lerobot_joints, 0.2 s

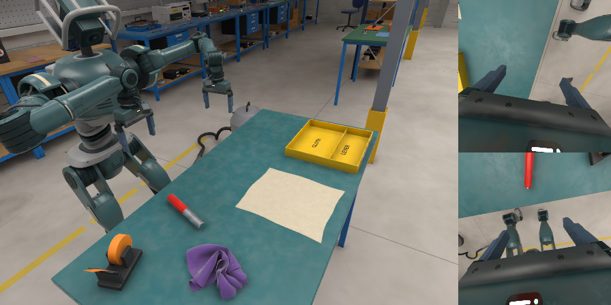R joints 99 40 -82 125 -76 97 -93, 332 -115 244, 0 0 -100, 0 -100 0, 110. L joints 115 70 -111 120 -82 88 -43, 382 301 200, 1 0 -100, -100 2 -1, 110. Torso joints 413. Base. Camera 1012 -672 693, -44 72 -53, 87 49 -5
{"right_j1.pos": 98.9, "right_j2.pos": 39.6, "right_j3.pos": -82.0, "right_j4.pos": 125.2, "right_j5.pos": -76.4, "right_j6.pos": 97.1, "right_j7.pos": -92.9, "right_grip.pos": 100, "left_j1.pos": 115.3, "left_j2.pos": 69.5, "left_j3.pos": -111.2, "left_j4.pos": 119.9, "left_j5.pos": -81.6, "left_j6.pos": 87.7, "left_j7.pos": -42.7, "left_grip.pos": 100, "t1.pos": 412.7, "forward.pos": 0.0, "left.pos": 0.0, "turn_left.pos": 0.0}

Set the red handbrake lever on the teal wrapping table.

{"right_j1.pos": 98.9, "right_j2.pos": 39.6, "right_j3.pos": -82.0, "right_j4.pos": 125.3, "right_j5.pos": -76.3, "right_j6.pos": 97.1, "right_j7.pos": -92.9, "right_grip.pos": 100, "left_j1.pos": 115.4, "left_j2.pos": 69.5, "left_j3.pos": -111.2, "left_j4.pos": 120.0, "left_j5.pos": -81.6, "left_j6.pos": 87.7, "left_j7.pos": -42.6, "left_grip.pos": 100, "t1.pos": 412.7, "forward.pos": 40.4, "left.pos": 32.6, "turn_left.pos": -0.6}
